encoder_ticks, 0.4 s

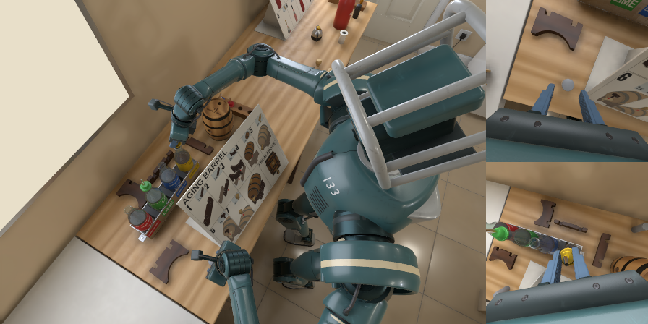R joints 81 36 -73 97 -115 87 50, 564 -142 1036, 42 5 -91, 13 -99 0, 22. L joints 64 62 -86 132 -131 73 57, 387 194 893, 36 -10 -93, -31 -95 -1, 48. Torso joints 417. Base. Camera 265 305 1766, 8 -47 -88, -99 -12 -3
2974,2457,1222,3153,738,3038,2619,22,2774,2749,1074,3556,559,2874,2699,48,417,0,0,2048

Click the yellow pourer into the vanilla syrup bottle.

2971,2459,1221,3156,735,3035,2621,0,2774,2749,1074,3555,559,2874,2699,48,417,0,0,2048
